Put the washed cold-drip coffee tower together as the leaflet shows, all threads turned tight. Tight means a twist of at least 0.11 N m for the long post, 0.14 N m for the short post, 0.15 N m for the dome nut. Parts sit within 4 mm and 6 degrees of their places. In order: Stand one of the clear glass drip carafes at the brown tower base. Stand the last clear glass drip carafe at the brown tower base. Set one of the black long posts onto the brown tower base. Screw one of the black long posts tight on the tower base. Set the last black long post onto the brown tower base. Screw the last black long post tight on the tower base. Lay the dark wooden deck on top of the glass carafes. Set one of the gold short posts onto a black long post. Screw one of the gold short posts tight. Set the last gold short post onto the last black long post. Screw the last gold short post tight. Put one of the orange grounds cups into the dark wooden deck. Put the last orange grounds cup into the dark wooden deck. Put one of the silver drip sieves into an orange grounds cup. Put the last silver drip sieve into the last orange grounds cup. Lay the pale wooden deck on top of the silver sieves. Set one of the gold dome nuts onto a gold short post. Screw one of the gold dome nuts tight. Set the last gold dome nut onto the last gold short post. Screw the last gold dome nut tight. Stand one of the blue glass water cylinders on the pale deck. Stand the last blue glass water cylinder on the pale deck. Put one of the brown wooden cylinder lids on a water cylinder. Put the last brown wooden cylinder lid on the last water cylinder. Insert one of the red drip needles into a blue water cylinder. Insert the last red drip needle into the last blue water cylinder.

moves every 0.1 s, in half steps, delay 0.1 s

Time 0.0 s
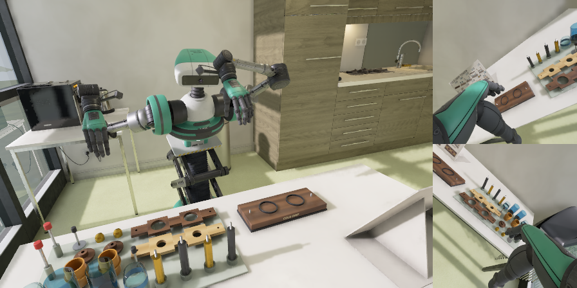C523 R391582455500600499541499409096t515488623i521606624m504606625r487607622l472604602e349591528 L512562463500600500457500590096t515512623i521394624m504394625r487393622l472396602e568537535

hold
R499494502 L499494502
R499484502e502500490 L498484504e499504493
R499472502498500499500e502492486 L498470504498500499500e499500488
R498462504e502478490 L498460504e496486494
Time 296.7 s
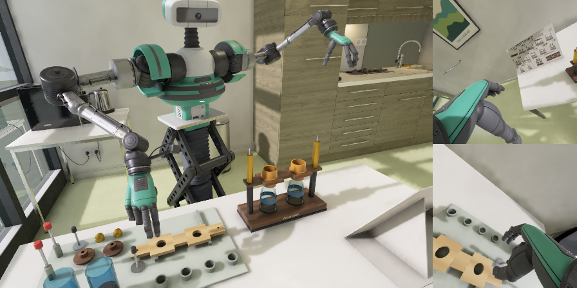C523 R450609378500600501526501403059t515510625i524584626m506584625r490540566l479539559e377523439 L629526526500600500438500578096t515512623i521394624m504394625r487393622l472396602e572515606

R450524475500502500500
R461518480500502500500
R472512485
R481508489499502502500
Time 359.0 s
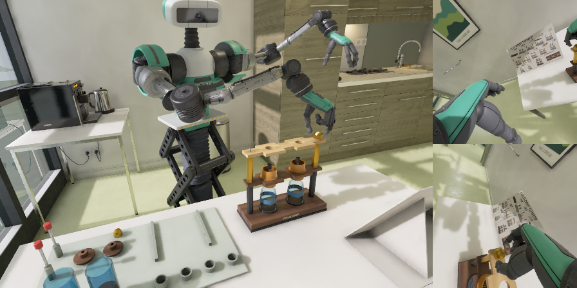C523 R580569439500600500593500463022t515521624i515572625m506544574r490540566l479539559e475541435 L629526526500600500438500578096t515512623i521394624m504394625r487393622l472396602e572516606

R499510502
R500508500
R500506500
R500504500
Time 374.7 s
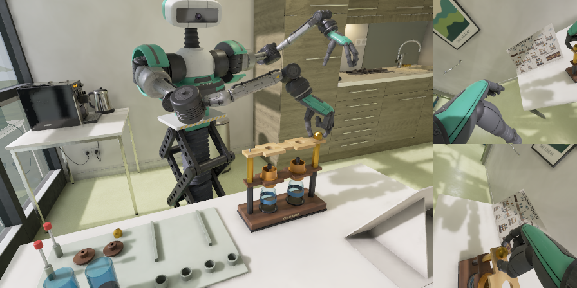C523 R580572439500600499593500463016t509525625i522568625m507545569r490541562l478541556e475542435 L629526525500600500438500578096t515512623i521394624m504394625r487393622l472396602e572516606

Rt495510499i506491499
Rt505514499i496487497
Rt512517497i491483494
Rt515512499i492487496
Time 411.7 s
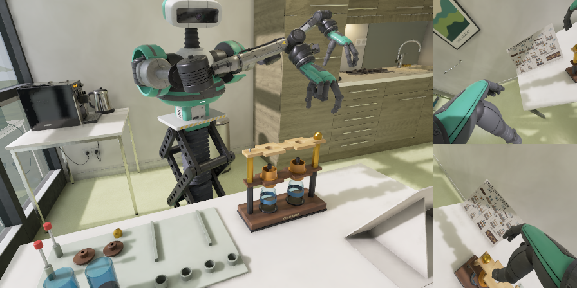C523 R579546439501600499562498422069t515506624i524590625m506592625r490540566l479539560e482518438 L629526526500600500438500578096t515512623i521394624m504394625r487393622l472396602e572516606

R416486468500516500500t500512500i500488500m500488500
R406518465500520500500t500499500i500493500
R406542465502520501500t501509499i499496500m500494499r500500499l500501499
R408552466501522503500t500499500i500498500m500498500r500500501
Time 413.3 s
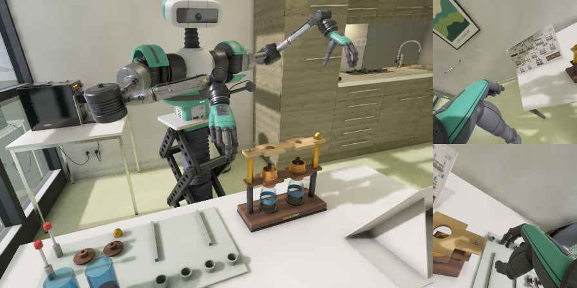C523 R503574414501600499508499400036t515521624i524572625m506573625r490540566l478540560e418534418 L629526526500600500438500578096t515512623i521394624m504394625r487393622l472396602e572516606

R405550483501522503500
R405548483499522502500
R404550484500522500500
R405548487502522501500
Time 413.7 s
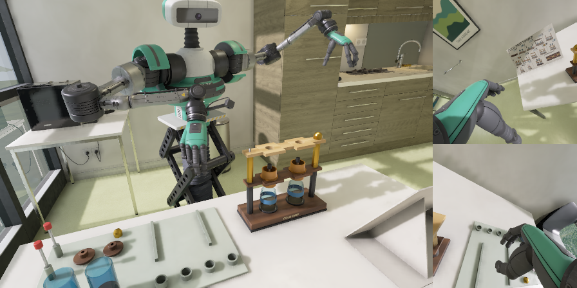C523 R482585410500600499492499400036t515521624i524572625m506573625r490540566l478540560e399533424 L629526526500600500438500578096t515512623i521394624m504394625r487393622l472396602e572516606

R404548489502522501500
R404548489500522500500
R404548489499522502500
R403548491499522502500
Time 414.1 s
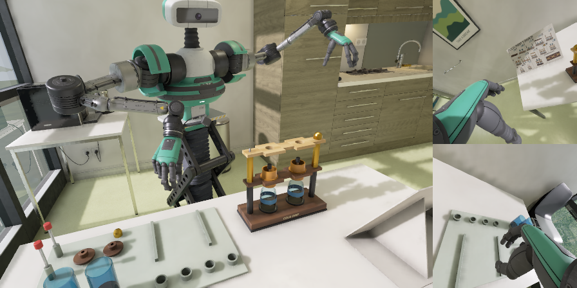C523 R461596408501600500476500403036t515521624i524572625m506573625r490540566l478540560e383528434 L629526526500600500438500578096t515512623i521394624m504394625r487393622l472396602e572516606

R403548491500522500500
R403548491500522500500
R402548492502522501500
R407546492502520501500
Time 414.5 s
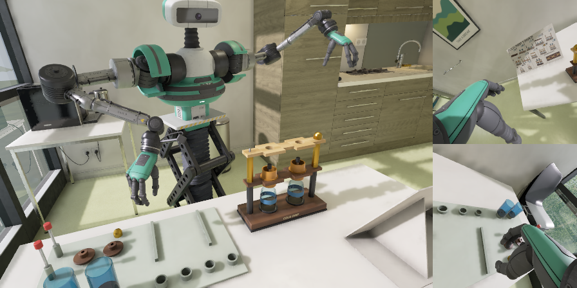C523 R439607406500600500460500408036t515521624i524572625m506573625r490540566l478540560e374521443 L629526526500600500438500578096t515512623i521394624m504394625r487393622l472396602e572516606

R411546492500520500500
R421544495500518500500
R433542493499516502500
R450540494
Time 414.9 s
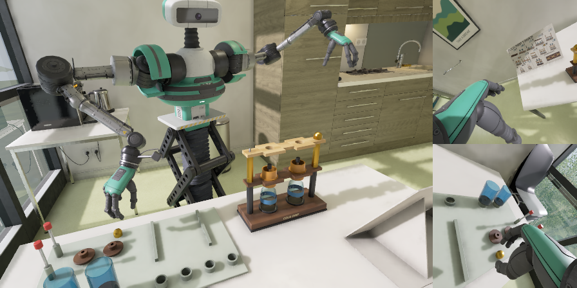C523 R420618405501600501447501415036t515521624i524572625m506573625r490540566l478540560e370516448 L629526526500600500438500578096t515512623i521394624m504394625r487393622l472396602e572516606

R466538498
R480532500
R492524498
hold
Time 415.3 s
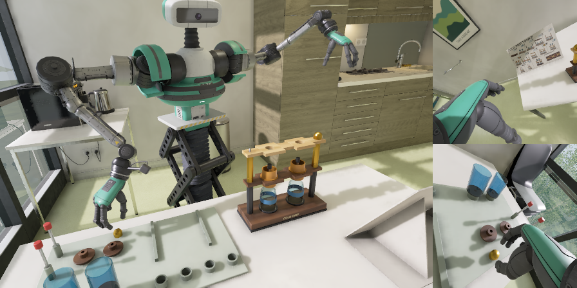C523 R412626404500600500444500417036t515521624i524572625m506573625r490540566l478540560e370517447 L629526526500600500438500578096t515512623i521394624m504394625r487393622l472396602e572516606

R500502500
hold
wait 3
R502500501
hold
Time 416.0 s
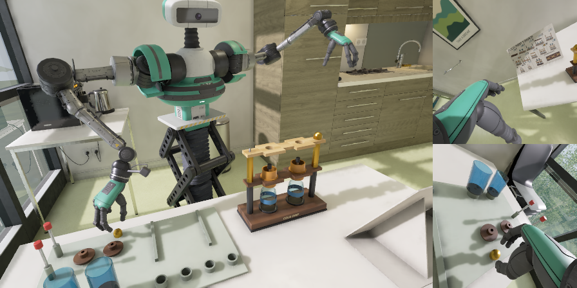C523 R411627404500600500444500417036t515521624i524572625m506573625r490540566l478540560e371517446 L629526526500600500438500578096t515512623i521394624m504394625r487393622l472396602e572516606

R500500500
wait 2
R499510497500498500500
R499522497500494500500
R499530497
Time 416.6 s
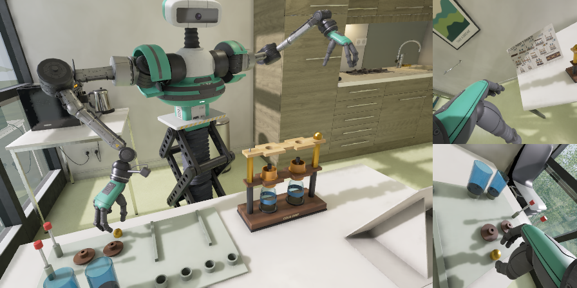C523 R411628404500600500444500417036t515521624i524572625m506573625r490540566l478540560e371518446 L629526526500600500438500578096t515512623i521394624m504394625r487393622l472396602e572516606

R499530497
R500526500
R499518502
R500510500
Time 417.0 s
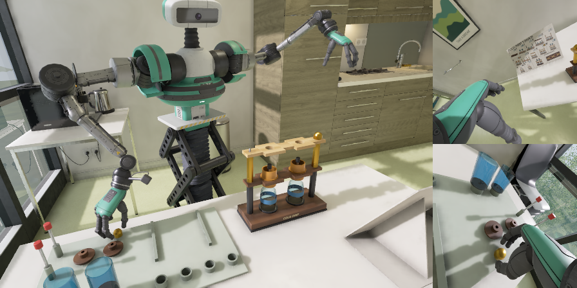C523 R411635403500600501446500416036t515521624i524572625m506573625r490540566l478540560e373522443 L629526526500600500438500578096t515512623i521394624m504394625r487393622l472396602e572516606

hold
hold
hold
Rt500506500i500495500m500494500
Rt500511500i500489500m500489500
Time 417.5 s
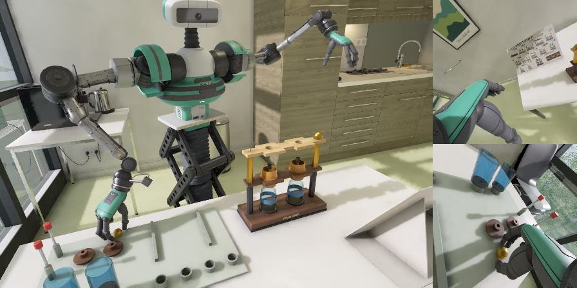C523 R411636403500600500446500416036t515521624i524572625m506573625r490540566l478540560e373523443 L629526526500600500438500578096t515512623i521394624m504394625r487393622l472396602e572516606

Rt500509500i500491500m500491500
Rt500504499i499499499m500499499l501500499
Rt501509497i499499499m500498498r500500498l501500498
Rt502515495i499496498m500495497r500500497l501500497
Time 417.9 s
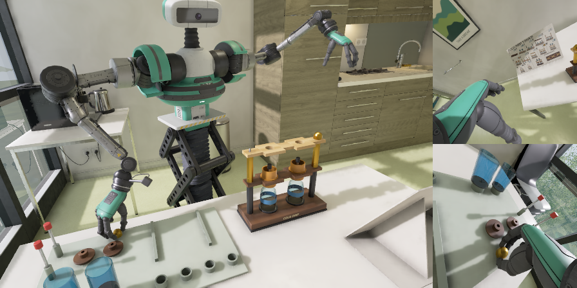C523 R411636403500600500446500416022t515528624i524565625m506566625r490540566l479540559e373523443 L629526526500600500438500578096t515512623i521394624m504394625r487393622l472396602e572516606

Ri499494498
Rt501513496i499491498m500491497r500500497l500500497
Rr500500497
Rl500500498
